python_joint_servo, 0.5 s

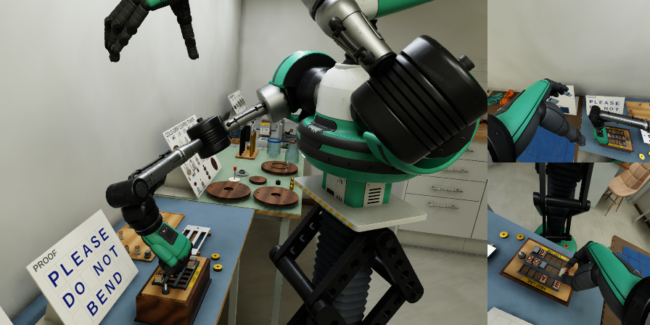R joints 62 9 -75 64 82 -102 -91, 412 -32 127, 5 -35 -94, -86 46 -22, 2, tips 15 35 125, 15 60 126, 7 45 62, -10 42 56, -22 42 51. L joints 102 43 -56 105 83 -95 68, 453 83 596, 0 -35 -94, -100 0 0, 96, tips 15 12 123, 21 -106 124, 4 -106 125, -13 -107 122, -28 -104 102. Torso joints 348. Base. Camera 524 677 611, -34 -89 -31, -94 34 6
right.servo_j([1.083, 0.162, -1.309, 1.111, 1.430, -1.789, -1.593])
right.gripper.move(0.002)
right.move_thumb(0.015, 0.035, 0.125)
right.move_index(0.015, 0.060, 0.126)
right.move_middle(0.007, 0.045, 0.062)
right.move_ring(-0.010, 0.042, 0.056)
right.move_little(-0.022, 0.042, 0.051)
left.servo_j([1.787, 0.748, -0.974, 1.838, 1.445, -1.655, 1.187])
left.gripper.move(0.096)
left.move_thumb(0.015, 0.012, 0.123)
left.move_index(0.021, -0.106, 0.124)
left.move_middle(0.004, -0.106, 0.125)
left.move_ring(-0.013, -0.107, 0.122)
left.move_little(-0.028, -0.104, 0.102)
torso.move(0.348)
base.move(0.000, 0.000, 0.000)

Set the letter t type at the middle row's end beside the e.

right.servo_j([1.071, 0.150, -1.315, 1.079, 1.414, -1.768, -1.594])
right.gripper.move(0.000)
right.move_thumb(0.016, 0.048, 0.121)
right.move_index(0.017, 0.048, 0.122)
left.servo_j([1.786, 0.749, -0.974, 1.838, 1.445, -1.655, 1.186])
